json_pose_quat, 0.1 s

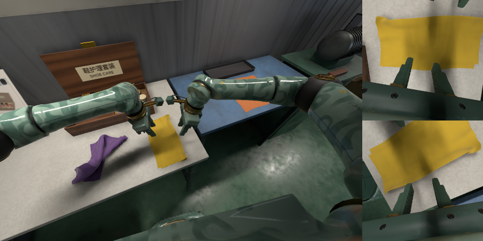R 462 -85 877, 0 31 -95, 100 -7 -2, 38. L 483 36 878, 5 -24 -97, -100 6 -7, 38. Base. Head -12 52. Camera 147 -16 1348, 60 -13 -79, -21 -98 0
{"right": {"position": [0.462, -0.085, 0.877], "rotation": [0.115, -0.724, -0.672, -0.106], "gripper": 0.038}, "left": {"position": [0.483, 0.036, 0.878], "rotation": [0.065, 0.675, -0.727, 0.107], "gripper": 0.038}, "base": [0.000, 0.000, 0.000], "head": [-0.210, 0.909]}

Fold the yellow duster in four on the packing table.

{"right": {"position": [0.472, -0.067, 0.873], "rotation": [0.133, -0.666, -0.725, -0.111]}, "left": {"position": [0.472, 0.048, 0.874], "rotation": [0.089, 0.727, -0.670, 0.118]}, "head": [-0.209, 0.909]}
